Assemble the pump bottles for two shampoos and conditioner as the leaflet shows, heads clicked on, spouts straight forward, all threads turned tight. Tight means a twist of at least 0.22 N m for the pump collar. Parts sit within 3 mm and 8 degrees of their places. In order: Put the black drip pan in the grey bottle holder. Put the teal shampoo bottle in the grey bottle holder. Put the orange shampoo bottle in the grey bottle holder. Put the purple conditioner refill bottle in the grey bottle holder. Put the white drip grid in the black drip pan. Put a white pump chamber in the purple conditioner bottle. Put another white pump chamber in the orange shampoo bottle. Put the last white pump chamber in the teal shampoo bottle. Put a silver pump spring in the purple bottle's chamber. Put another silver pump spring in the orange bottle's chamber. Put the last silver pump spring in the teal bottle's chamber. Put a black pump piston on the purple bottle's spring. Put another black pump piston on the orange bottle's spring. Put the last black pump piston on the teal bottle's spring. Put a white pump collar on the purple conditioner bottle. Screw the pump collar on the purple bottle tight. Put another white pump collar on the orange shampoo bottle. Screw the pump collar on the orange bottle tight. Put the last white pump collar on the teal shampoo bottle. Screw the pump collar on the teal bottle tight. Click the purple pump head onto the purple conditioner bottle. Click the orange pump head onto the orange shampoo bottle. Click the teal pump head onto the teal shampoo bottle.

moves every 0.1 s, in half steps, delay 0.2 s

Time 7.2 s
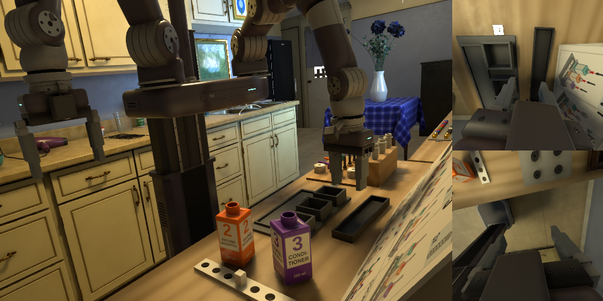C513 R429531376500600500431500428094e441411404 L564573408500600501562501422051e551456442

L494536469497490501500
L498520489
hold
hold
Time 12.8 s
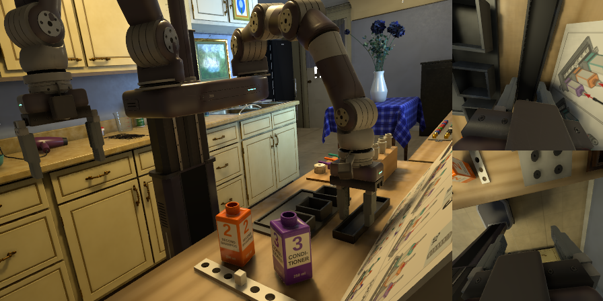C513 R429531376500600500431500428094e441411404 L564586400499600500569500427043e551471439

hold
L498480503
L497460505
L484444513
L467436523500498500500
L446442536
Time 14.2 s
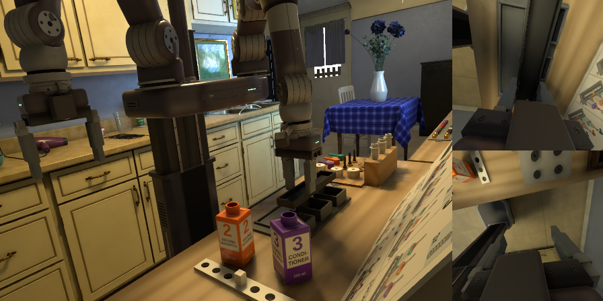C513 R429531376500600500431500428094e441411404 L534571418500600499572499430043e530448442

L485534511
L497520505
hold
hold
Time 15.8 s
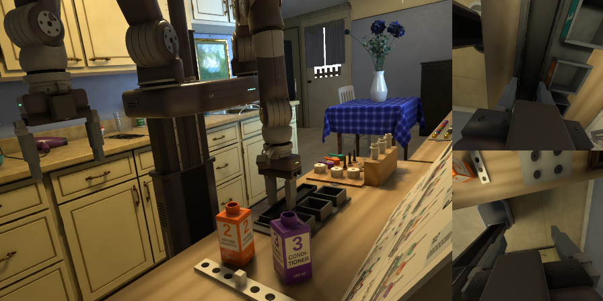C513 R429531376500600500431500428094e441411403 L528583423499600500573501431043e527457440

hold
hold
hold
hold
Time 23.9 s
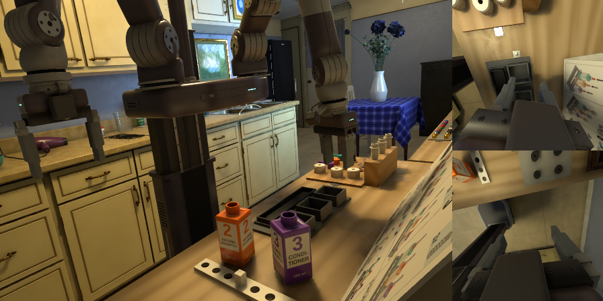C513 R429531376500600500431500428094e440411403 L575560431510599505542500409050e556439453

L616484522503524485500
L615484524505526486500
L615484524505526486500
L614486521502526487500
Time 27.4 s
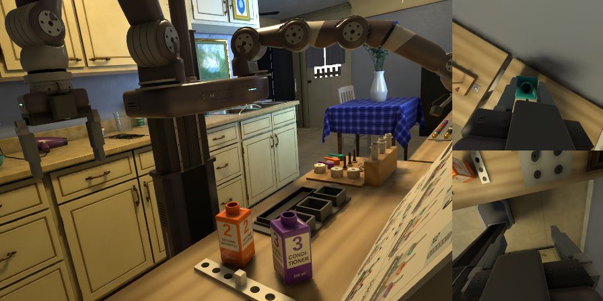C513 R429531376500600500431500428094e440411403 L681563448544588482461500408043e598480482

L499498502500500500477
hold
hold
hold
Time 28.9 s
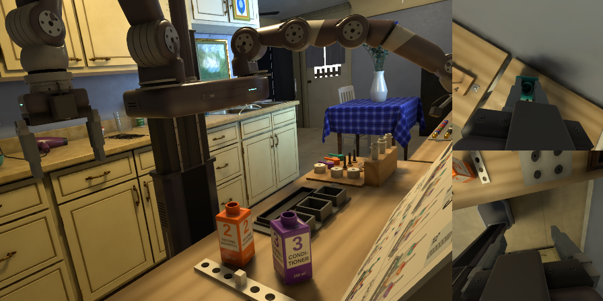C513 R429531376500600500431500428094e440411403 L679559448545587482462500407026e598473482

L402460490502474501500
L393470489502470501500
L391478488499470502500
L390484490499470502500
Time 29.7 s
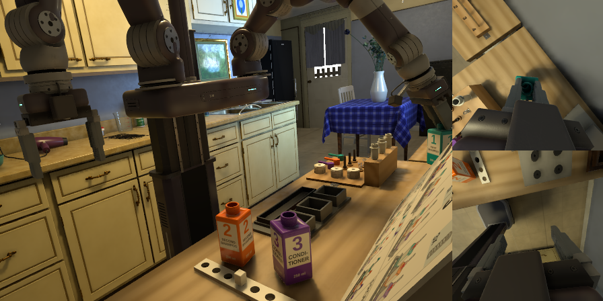C513 R429531376500600500431500428094e440411403 L637548444549587501502500400026e575443471

L390492490501468503500e442478472
L389494491501468503500e441482473
L390494490499468502500e441484473
L388494490500468500500e441488473
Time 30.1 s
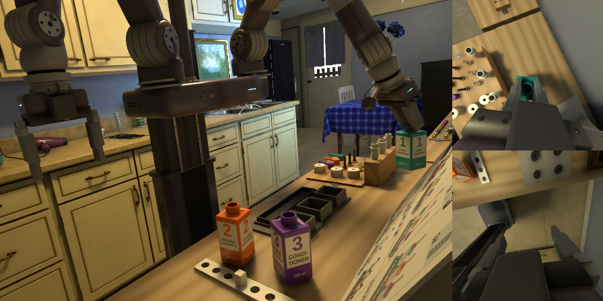C513 R429531376500600500431500428094e440411403 L614546441547587512525500403026e562438465

L388496490501470503500e441492473
L388498490501470503500e442496474
L388498490499468502500e443498473
L389502491499468502500e445502474
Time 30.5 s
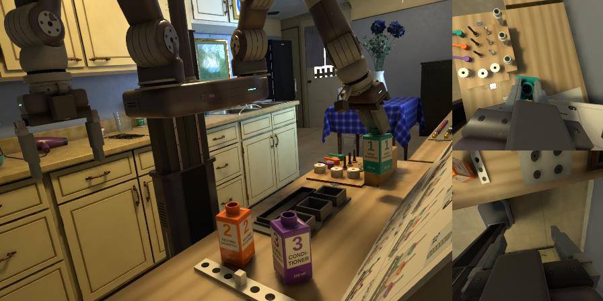C513 R429531376500600500431500428094e440411403 L590545438543587522546500411026e549436460

L394508492501470503500e448508473
L401514492501472503500e452514474
L429520494501480503500e467520477
L462526498501490503500e484522481
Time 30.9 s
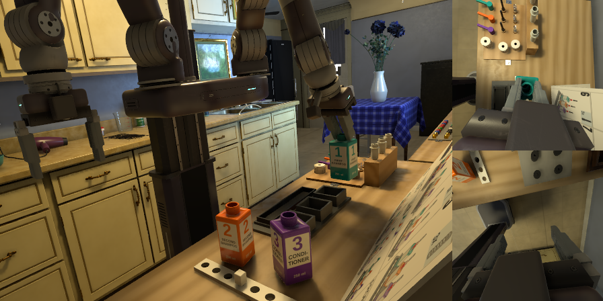C513 R429531376500600500431500428094e440411403 L566547436537587532565500424026e537437455

L486518500499496502500
hold
hold
hold
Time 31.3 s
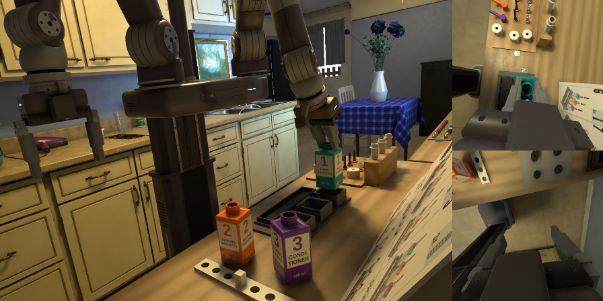C513 R429531376500600500431500428094e441411403 L563550435535588533568500426026e535440452

L499500502
L500504500
L500506500501500498500
L501508498
L501508498
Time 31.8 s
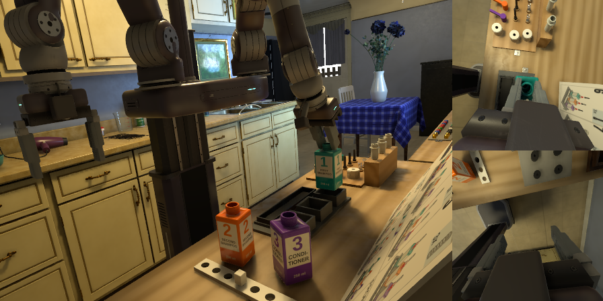C513 R429531376500600500431500428094e440411403 L563551435536587533568500426026e535441452

L500510500
L501510503
L501508503
L501498503
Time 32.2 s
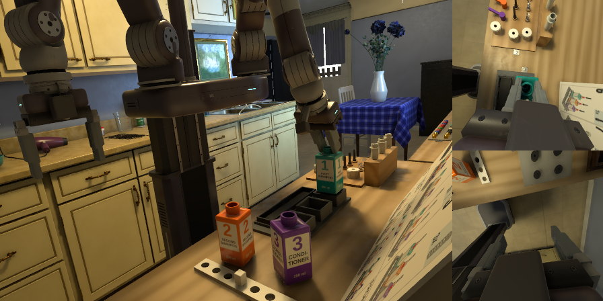C513 R429531376500600500431500428094e441411403 L563553434536587534568500426026e535443451

hold
hold
hold
hold
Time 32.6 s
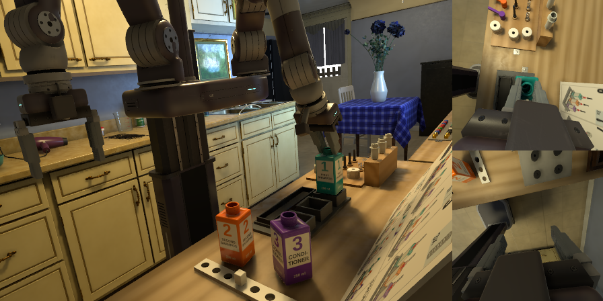C513 R429531376500600500431500428094e440411403 L563553434536587533568500426026e535443451

hold
L499490502
L499484502
L501488503501500498500
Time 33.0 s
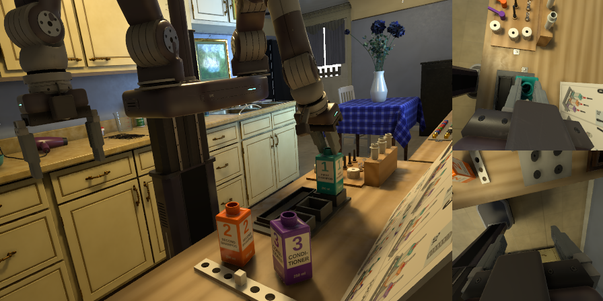C513 R429531376500600500431500428094e441411403 L563552434536587533568500426026e535443451

hold
L501498503
hold
hold
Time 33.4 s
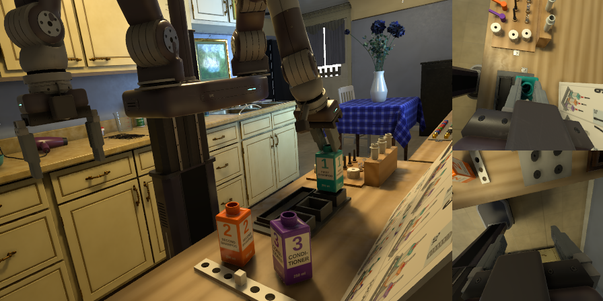C513 R429531376500600500431500428094e440411403 L563551434537587534568500426026e535442451

hold
hold
L499498504
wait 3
L502500504
L503506502497500501500
L503508502
L501508503
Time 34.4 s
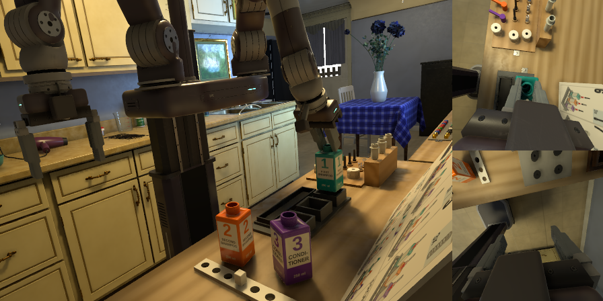C513 R429531376500600500431500428094e440411403 L563552435536587534568500426026e535442451

L501508503
L501510503
L501510503
L501498503
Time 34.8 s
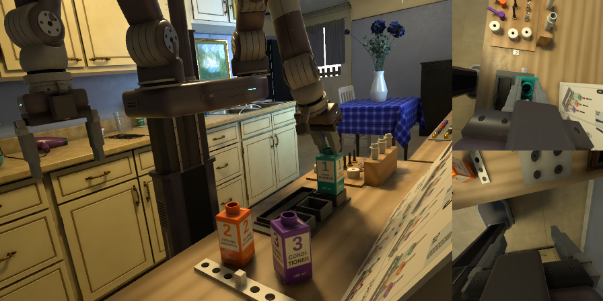C513 R429531376500600500431500428094e440411403 L563553435536587533568500426026e535443451

hold
hold
hold
hold
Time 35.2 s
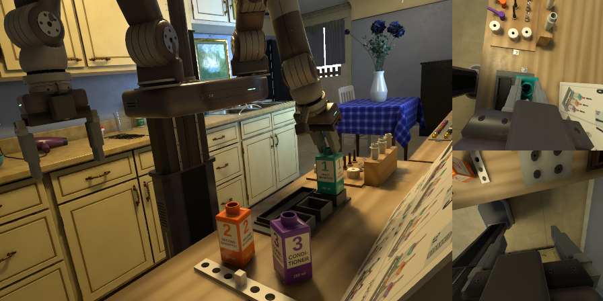C513 R429531376500600500431500428094e441411403 L563553435536587533568500426026e535443451

hold
L501488503
L502482501
L501486503
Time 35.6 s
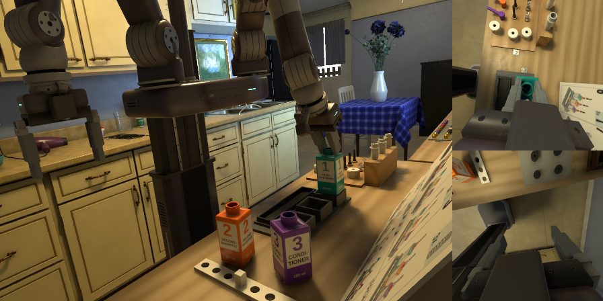C513 R429531376500600500431500428094e441411403 L563553435536587533568500426026e535443451

hold
hold
hold
hold
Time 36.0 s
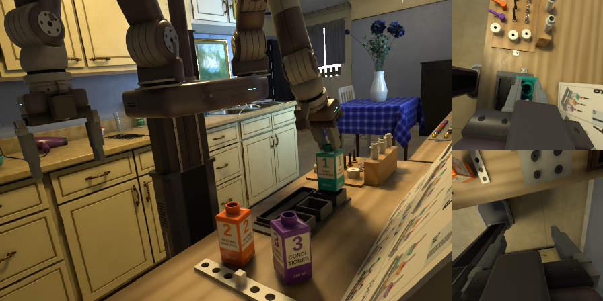C513 R429531376500600500431500428094e441411403 L563551435536587533568500426026e535441452

hold
L500502500502502501500
L500508500
L499510502
L499510502
L499508502
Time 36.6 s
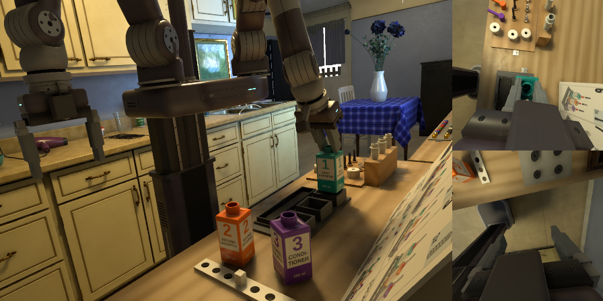C513 R429531376500600500431500428094e441411403 L563553434536587534567501426026e535443451

L501508503
L501512503
L501498503
hold
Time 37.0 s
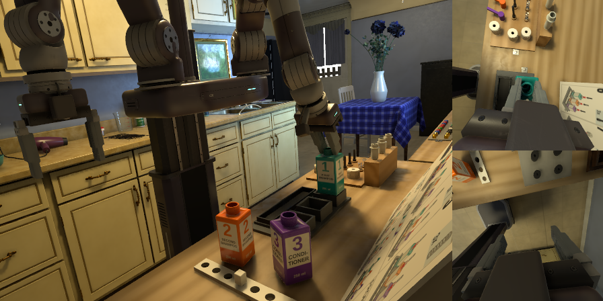C513 R428531376500600500431500428094e440411403 L563553434537587533567500426026e535444451

hold
hold
hold
hold
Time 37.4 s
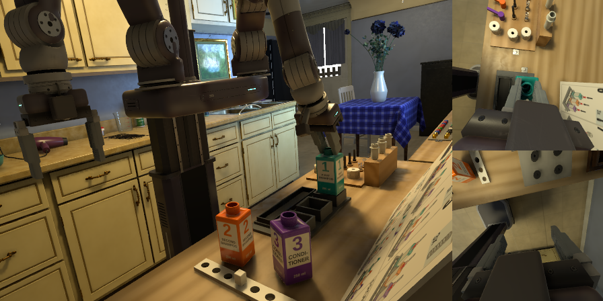C513 R429531376500600500431500428094e441411403 L563553434536587533567501426026e535444451

L501490503
L501482503
L501486503
L501494503502500501500
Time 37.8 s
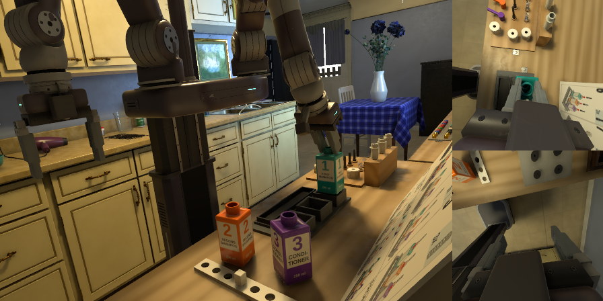C513 R429531376500600500431500428094e441411403 L563552434536587533567500426026e535442451

hold
hold
L499500504
L498502506500498500500
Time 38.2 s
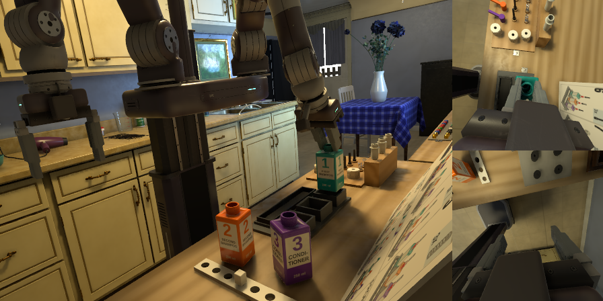C513 R429531376500600500431500428094e440411403 L563551434536587534567501426026e535442451

L495506507
L495508507
L498510506
L501510503500498500500
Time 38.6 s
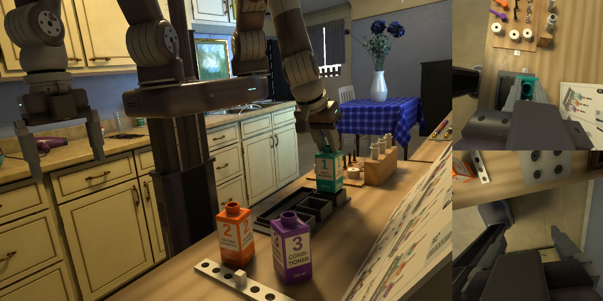C513 R429531376500600500431500428094e441411403 L562553435535587534568501426026e535443451

L501510503
L499510502
L499510502
L501508503
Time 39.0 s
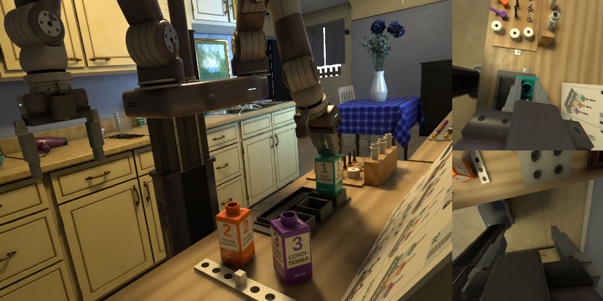C513 R429531376500600500431500428094e441411403 L562555435535587535568501427026e535445450

L501508503
L501510503
L501510503
L499510502
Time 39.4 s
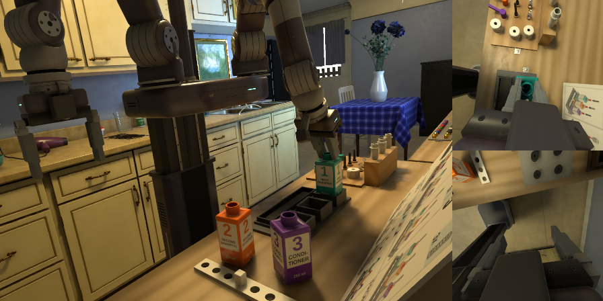C513 R429531376500600500431500428094e441411403 L562558435535587535568502427026e536447449

L499510502
L501510503
L501508503
L501504503
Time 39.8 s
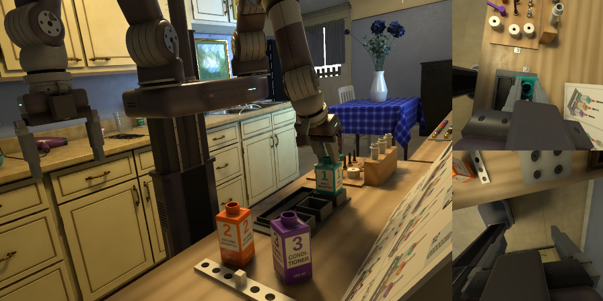C513 R429531376500600500431500428094e441411403 L562560435535587535568502427026e536449449

hold
hold
L501498503
hold
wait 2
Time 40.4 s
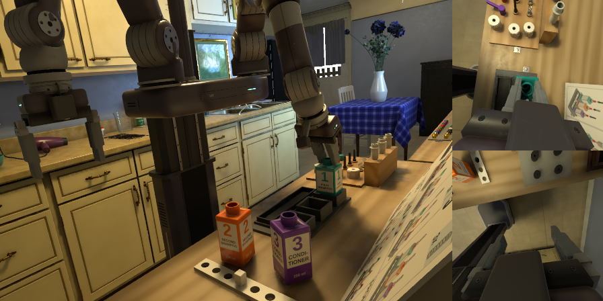C513 R429531376500600500431500428094e440411403 L562560435535587535568502427026e536449449

L501498503500500500514
hold
hold
L499500502
R503492502 L501494503
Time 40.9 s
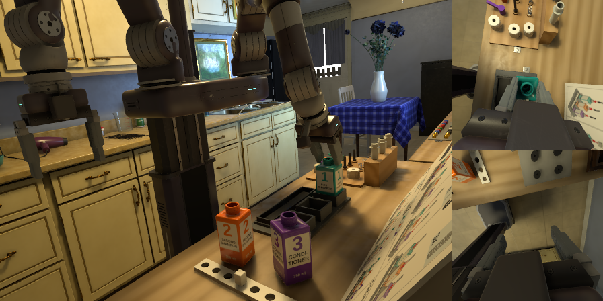C513 R429531376500600500431500428094e441411403 L562560435535587535568502427040e536449449

R512478504 L503476507497504501500
R530474506 L507462515494508505500
R564488510 L518458527489516512500
R591506512 L529460535486522517500
R603520513 L537466538485524519500
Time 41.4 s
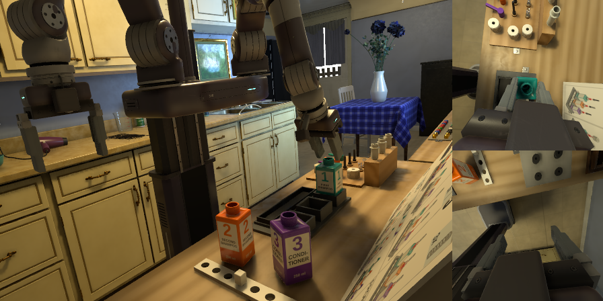C513 R436528377500600500431500428094e446408406 L564554438533590528563501423040e537441454

R605530510500498500460 L538472536486526520500
R605536510501498498460 L540476533488526521500
R604536511499500497460 L542478531490526522500
R605538514499500497488 L542480534490526525500
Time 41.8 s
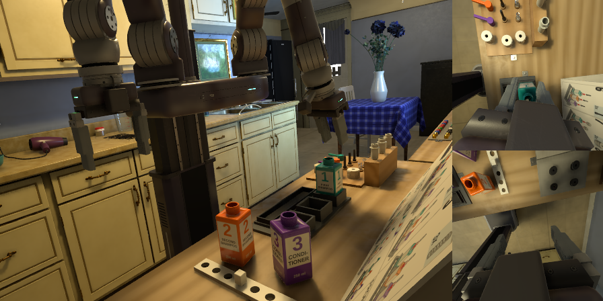C513 R458534379499600500431499427055e459411401 L572548445523597512547500412040e546429466

R606540513 L542482534490526525500
R604542511 L544482535491526523500
R600544511 L544482538494530520500
R594550512498498499500 L548480546495534514500
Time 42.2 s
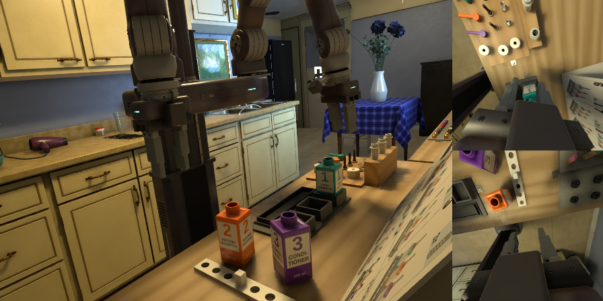C513 R480543381499600500431500428043e475418396 L581543451506600502530500404040e558422473

R577552512 L550478554498536506500
R548548509 L547478559502536501500
R521536505 L540480565503538499500
R503520502 L534480570501540498500
